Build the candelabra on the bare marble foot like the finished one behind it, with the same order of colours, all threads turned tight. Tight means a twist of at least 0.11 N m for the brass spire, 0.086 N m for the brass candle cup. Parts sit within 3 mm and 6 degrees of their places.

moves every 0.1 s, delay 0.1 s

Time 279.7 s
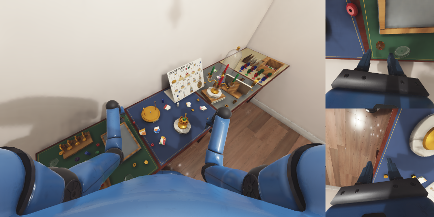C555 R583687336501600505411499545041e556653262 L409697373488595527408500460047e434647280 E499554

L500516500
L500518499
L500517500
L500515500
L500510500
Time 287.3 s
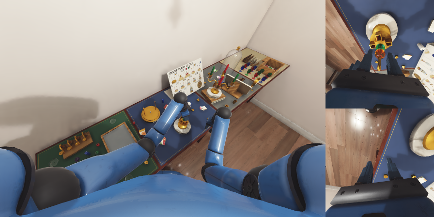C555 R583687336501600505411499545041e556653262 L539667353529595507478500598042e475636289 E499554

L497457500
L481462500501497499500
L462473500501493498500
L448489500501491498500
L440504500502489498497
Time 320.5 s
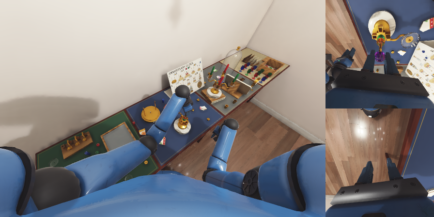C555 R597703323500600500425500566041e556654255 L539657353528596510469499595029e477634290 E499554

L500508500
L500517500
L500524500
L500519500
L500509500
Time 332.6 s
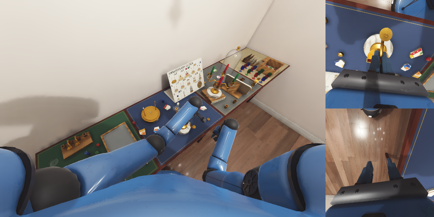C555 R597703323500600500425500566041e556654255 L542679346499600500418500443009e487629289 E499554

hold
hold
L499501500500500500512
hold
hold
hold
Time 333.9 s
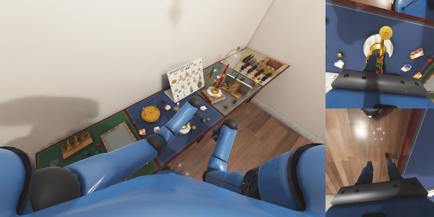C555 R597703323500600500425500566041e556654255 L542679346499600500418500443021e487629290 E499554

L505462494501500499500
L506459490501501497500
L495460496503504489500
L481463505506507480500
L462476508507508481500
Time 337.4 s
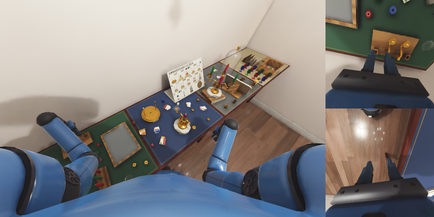C555 R597703323500600500425500566041e556654255 L341681322499600504421501439028e402640273 E499554

L459511483499500501500
L474508489
L490503495
hold
hold
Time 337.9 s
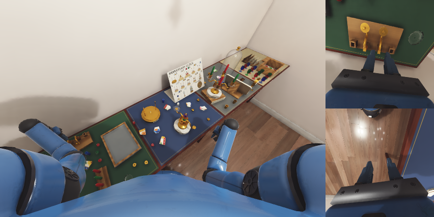C555 R597703323500600500425500566041e556654255 L326685316498600503421500439028e395636273 E499554

L499507501
L498514502
L499519502
L500520502
L500519501
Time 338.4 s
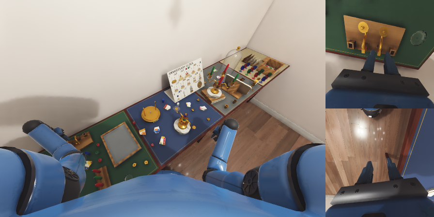C555 R597703323500600500425500566041e556654255 L326692317498600502421500439028e395636274 E499554

L500516500
L500511499
L500507500
L500504500
hold
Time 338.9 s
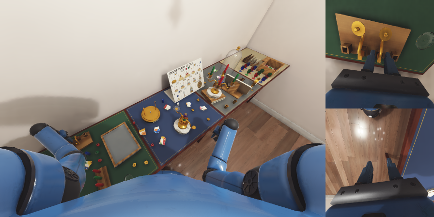C555 R597703323500600500425500566041e556654255 L326699317498600502421500439028e395636274 E499554

hold
L500499500500500500472
hold
hold
hold
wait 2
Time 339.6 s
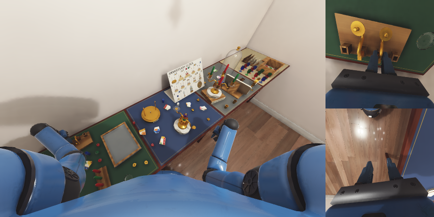C555 R597703323500600500425500566041e556654255 L326699317498600502421500439010e395636274 E499554

hold
hold
L501483499
L501467500
L504458501500501501500
L511455503500503502500
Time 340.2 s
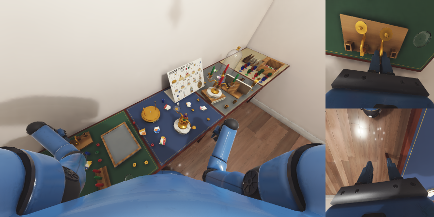C555 R597703323500600500425500566041e556654255 L326690317497600503421500439009e396636273 E499554

L528462510500506503500
L544472516500510504500
L554483519501513504500
L558490520501515504500
L559494520502516504500
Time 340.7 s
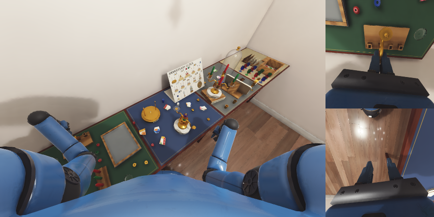C555 R597703323500600500425500566041e556654255 L347673324490599505412494453009e411644272 E499554

L559495520503516504500
L559495519503517503500
L559495518503518503500
L560494518504518503500
L561494517504519502500
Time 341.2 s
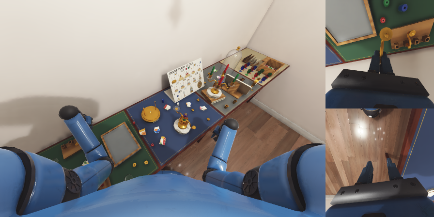C555 R597703323500600500425500566041e556654255 L379670335485598515402488483009e428651267 E499554

L561494516503520501500
L561493516503520501500
L562492515504520501500
L562492514504521500500
L563492514504521500500
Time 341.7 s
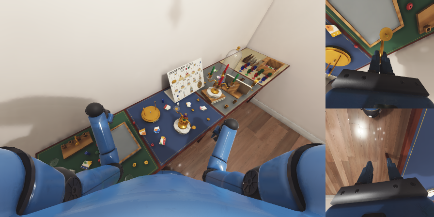C555 R597703323500600500425500566041e556654255 L413666343490596526403485519009e438653262 E499554

L562492513504520500500
L553492510503518500500
L542494508503514500500
L524497504502508499500
L507499501
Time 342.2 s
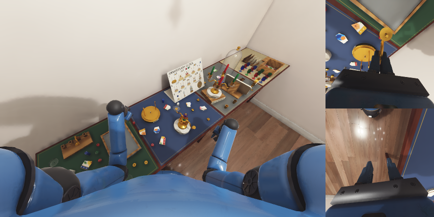C555 R597703323500600500425500566041e556654255 L441662348499594534414482547009e442653263 E499554

hold
hold
hold
B498497503
B494490509
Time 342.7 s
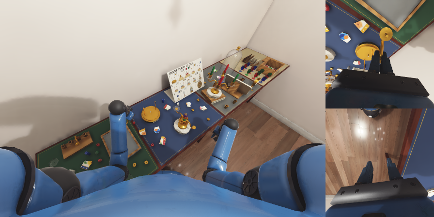C555 R597703323500600500425500566041e557654255 L442662349500594534414482548009e442653262 E499554

B489483515
B485477520
B481471524
B478466528
B477463531
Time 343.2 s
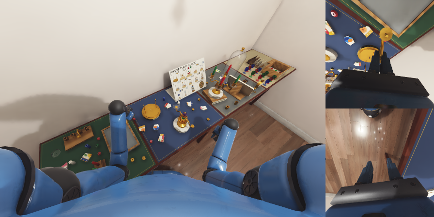C555 R597703323500600500425500566041e558654254 L442662349500594534414483548009e444653261 E499554

B476461534
B475461535
B475461534
B476462532
B478464531
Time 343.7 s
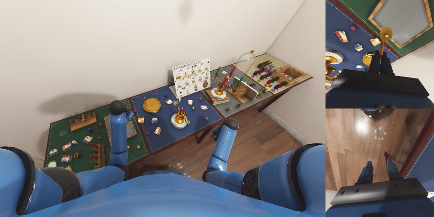C555 R597703323500600500425500566041e558654255 L442662349500594534414482548009e444653261 E499554

B480469528
B483474523
B487479518
B491485513
B495492507
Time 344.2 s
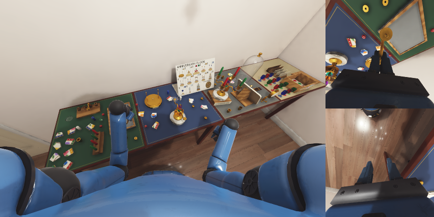C554 R597703323500600500425500566041e556654256 L441662349500594534414482548009e442653263 E499554

hold
hold
L514503507498505500500
L533505513496511500500
L546505516494515501500
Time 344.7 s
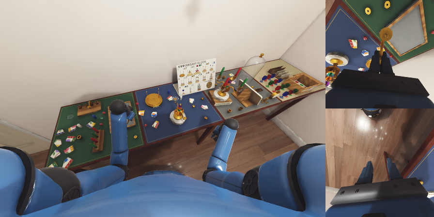C555 R598703323500600500425500566041e557654255 L447663350502595532417483553009e444652267 E499554

L552506518493516501500
L554506519493516501500
L554506519493516501500
L553505518493516502500
L553504516493515502500
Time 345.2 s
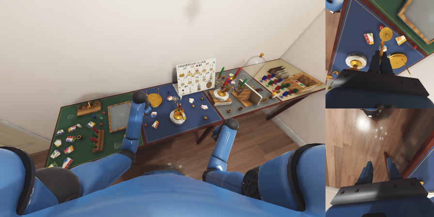C555 R597703323500600500425500566041e556654255 L475667360506598517437490577009e454645284 E499554

L554504515493514503500
L555503515493514503500
L555502515494513503500
L553501514495512503500
L545500511497511503500
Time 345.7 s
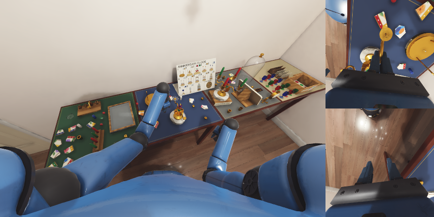C555 R597703323500600500425500566041e556654255 L506670369502600503461498592009e471630300 E499554

L534500508498508502500
L519499505499504500500
hold
hold
hold
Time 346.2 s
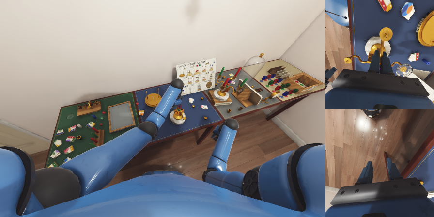C555 R597703323500600500425500566041e556654255 L518670372500600500470500595009e477623304 E499554

hold
hold
L508505501501500501500
L514510502
L510508501
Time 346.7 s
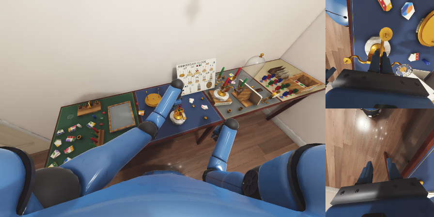C555 R597703323500600500425500566041e556654255 L521672372500600500470500595009e480621305 E499554

L503505500
L500506500
L499508500
L499510500
L500511500
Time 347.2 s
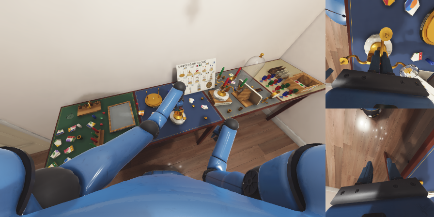C555 R597703323500600500425500566041e556654255 L522676372500600500470500595009e480621305 E499554

L500510500
L500506500
hold
L500501500
hold
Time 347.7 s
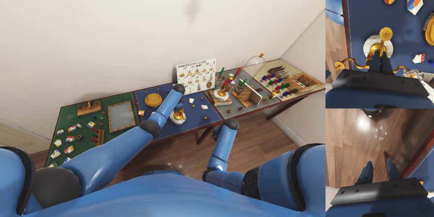C555 R597703323500600500425500566041e556654255 L522680373500600501470499595009e480621305 E499554

hold
L500501500500500500512
hold
hold
hold
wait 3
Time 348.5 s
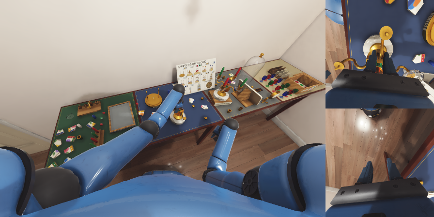C555 R597703323500600500425500566041e556654255 L522680372500600500470500595021e480621305 E499554

hold
hold
L499486500
L498472499
L492466497
L482466493500500500505
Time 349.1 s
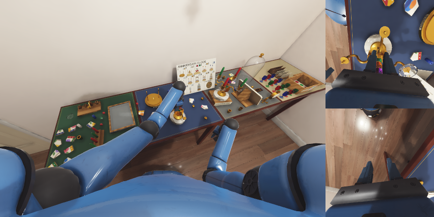C555 R597703323500600500425500566041e556654255 L521670372500600501470499595021e479622304 E499554

L468476489502498497500
L456490485504496495516
L449504481505495495500
L447514479504494496526
L448519478502492497500
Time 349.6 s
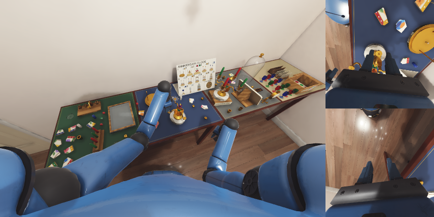C555 R597703323500600500425500566041e556654255 L497666363507599508463495593047e463639291 E499554

L450520477501491498509
L450521476500491499500
L450521475498490500510
L450520474497489500500
L450519473497488500508
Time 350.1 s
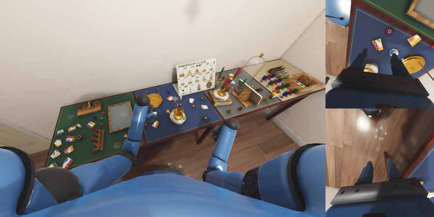C555 R597703323500600500425500566041e556654255 L469677350508599509446497584066e448650273 E499554

L451518473497487501500
L451518472496486502500
L450517471496485502500
L451517470496484501500
L451517470496483501500
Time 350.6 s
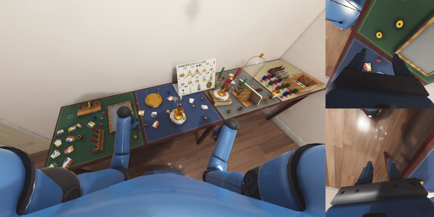C555 R597703323500600500425500566041e556654255 L441687334506600504425502566074e441654256 E499554

L451516469496482502500
L451515469497481503500
L452515469498480503500
L459513473498482503500
L468510479499486503500
